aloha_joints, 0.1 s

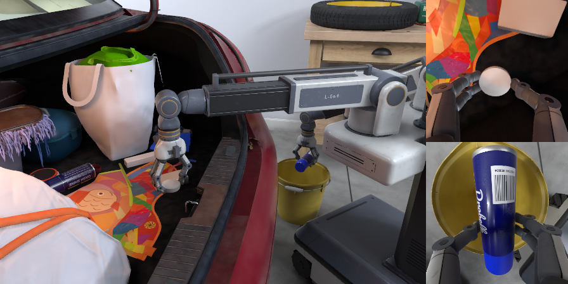R joints -13 59 161 -2 -59 166, 537 -67 323, 0 -3 -100, -89 -46 1, 48, tips 0 -32 145, 12 33 146, -12 33 146. L joints 73 91 208 0 -90 22, 236 776 631, 0 2 -100, 9 -100 -2, 47, tips 0 30 145, 12 -34 146, -12 -34 146. Torso joints 357. Camera -618 1126 1193, 78 -45 -43, -50 -86 -2
[1.272, 1.585, 0.208, -0.005, -1.565, 0.389, 0.37, 0.000, 0.030, 0.145, 0.012, -0.034, 0.146, -0.012, -0.034, 0.146, -0.221, 1.031, 0.161, -0.032, -1.035, 2.903, 0.38, 0.000, -0.032, 0.145, 0.012, 0.033, 0.146, -0.012, 0.033, 0.146, 0.357]

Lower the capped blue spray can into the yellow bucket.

[1.220, 1.661, 0.199, -0.009, -1.604, 0.330, 0.25, 0.000, 0.015, 0.141, 0.012, -0.020, 0.144, -0.012, -0.022, 0.144, -0.223, 1.032, 0.160, -0.034, -1.035, 2.906, 0.26, 0.000, -0.003, 0.134, 0.012, 0.009, 0.140, -0.012, 0.009, 0.140, 0.357]
